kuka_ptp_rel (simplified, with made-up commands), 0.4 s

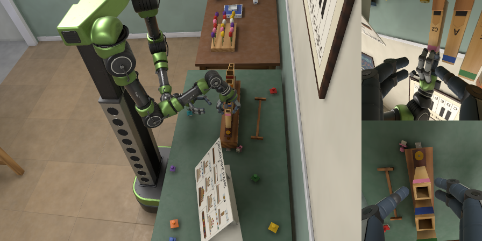R joints -29 2 108 -18 -76 -153, 482 -32 248, -3 0 -100, -100 -1 3, 42, tips 0 -30 145, 12 29 146, -12 29 147. L joints -73 -24 89 -95 -84 27, 359 1 240, 86 -51 5, 51 86 0, 43, tips 0 31 145, 12 -29 146, -12 -29 146. Torso joints 783. Base. Camera 583 -1117 1481, -21 62 -76, 98 16 -14

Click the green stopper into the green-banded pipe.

R: PTP_REL {A1 6.42, A2 3.56, A3 1.02, A4 0.78, A5 -5.75, A6 -1.37}
R: GRIP(31.9)
R: SET_thumb({thumb_x 0.0, thumb_y 4.3, thumb_z -0.1})
R: SET_index({index_x 0.0, index_y -4.1, index_z 0.1})
R: SET_middle({middle_x 0.0, middle_y -5.9, middle_z -0.1})
L: PTP_REL {A1 0.07, A2 0.03, A3 -0.02, A4 -0.01, A5 0.07, A6 -0.03}
L: GRIP(43.6)
